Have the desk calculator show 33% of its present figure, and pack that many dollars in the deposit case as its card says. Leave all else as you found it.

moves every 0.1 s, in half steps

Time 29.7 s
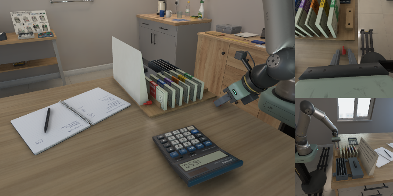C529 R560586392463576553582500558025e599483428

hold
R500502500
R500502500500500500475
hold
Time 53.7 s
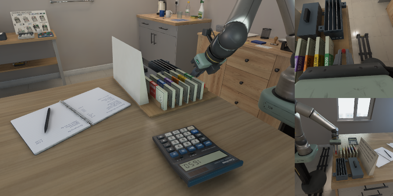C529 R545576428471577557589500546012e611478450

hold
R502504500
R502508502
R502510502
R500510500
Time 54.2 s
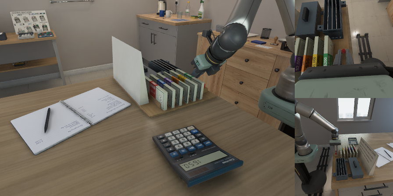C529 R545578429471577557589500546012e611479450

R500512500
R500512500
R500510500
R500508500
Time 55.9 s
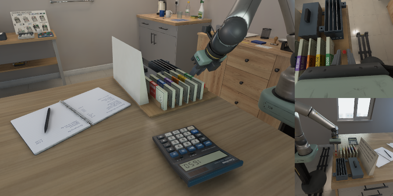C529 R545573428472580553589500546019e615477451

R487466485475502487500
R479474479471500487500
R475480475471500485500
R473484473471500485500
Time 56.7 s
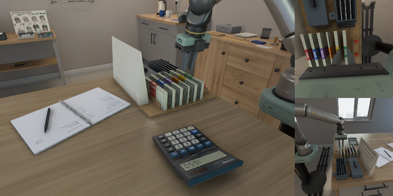C529 R534565417493599513589500546019e607486465

R477512477476500489500
R485512483482500491500
R494508492
hold
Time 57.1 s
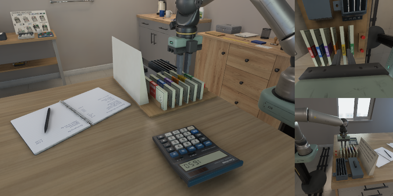C529 R531567413500600500589500546019e601492468

hold
hold
hold
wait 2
R500512500
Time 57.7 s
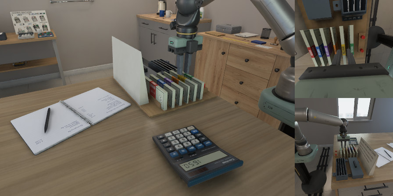C529 R531567413500600500589500546019e601492468

R498520500
R498520500498500498500
R500514500
R500508500500500500500
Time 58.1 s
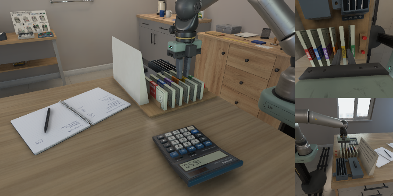C529 R531571413501600499589500546019e600494469

R500504500
R500502500
hold
R500500500500500500481
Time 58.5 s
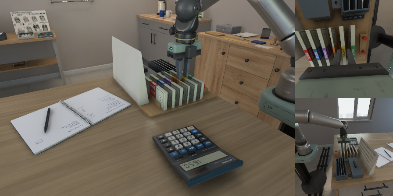C529 R531572413500600500589500546019e599494469

hold
hold
hold
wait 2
R500480500
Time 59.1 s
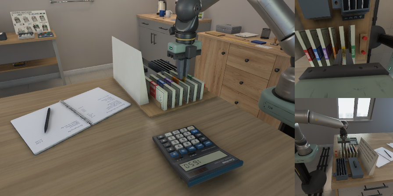C529 R531572413500600500589500546010e599494469

R500456500
R502438500
R500434502
R493444516
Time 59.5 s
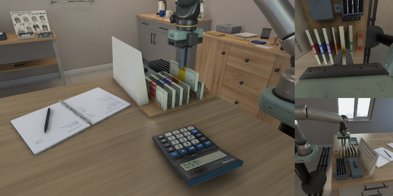C529 R531560413500600500589500546010e603490467

R484460533
R475474559
R466484579
R462492590e496522534
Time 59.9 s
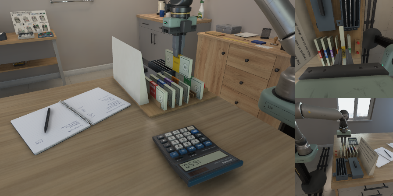C529 R526553426500600500589500546010e604491471

R462498590
R464502590
R464506588
R466514587
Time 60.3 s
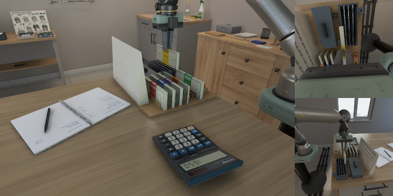C529 R518554446501600499589500546010e602496477

R469520577
R478524553
R487522529
R493514512
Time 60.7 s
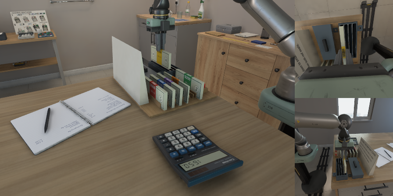C529 R513558458501600500589500546010e600501481

hold
R500502500
hold
hold
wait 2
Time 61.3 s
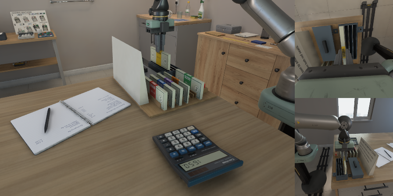C529 R512559459500600500589500546010e600502481

R502502498
R502506498
R500510498
R500516500
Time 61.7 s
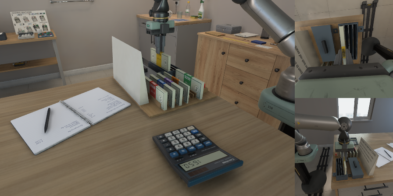C529 R513561458500600500589500546010e600502481

R500524500
R500532500
R500536500
R500534500
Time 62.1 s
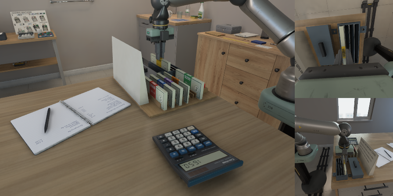C529 R513568458500600500589500546010e599504483

R500522500
R500512500500500500510
R500504500500500500509
hold
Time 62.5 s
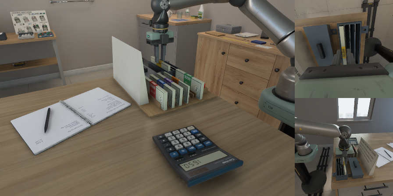C529 R513571458500600500589500546019e599505483

hold
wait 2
R500480500
R500460498
R501456482
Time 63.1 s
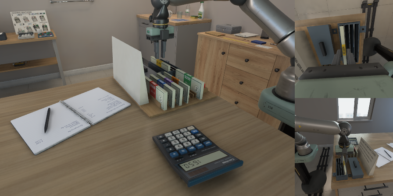C529 R513565458500600500589500546019e599504482

R500462462
R497468436
R496474414
R494480404
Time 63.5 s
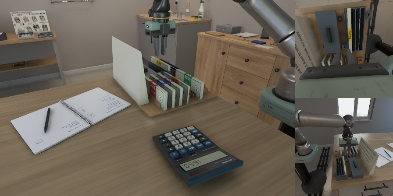C529 R512559442500600500589500546019e597500476

R496482402
R496486402
R496488402
R494492402
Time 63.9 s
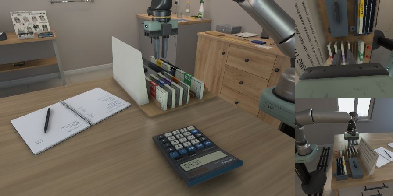C529 R511556420500600500589500546019e591499465

R494494400
R494498400
R496502404
R496508412
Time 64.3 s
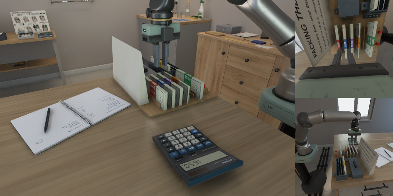C529 R510556398501600500589499546019e584501452

R497514424
R498530454
R499546482
R500548496
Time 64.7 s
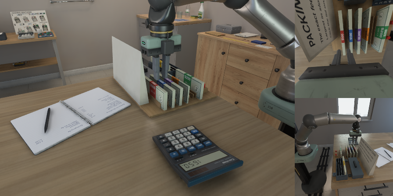C529 R509563390501600500589500546019e580504446

R500538498
R500522500
hold
hold
R500500500
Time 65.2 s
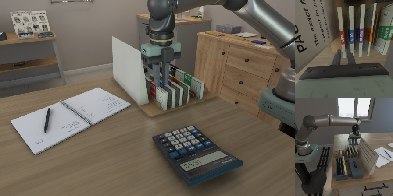C529 R509567390500600500589500546019e579505447

hold
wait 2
R498512502
R498522502
R500520502
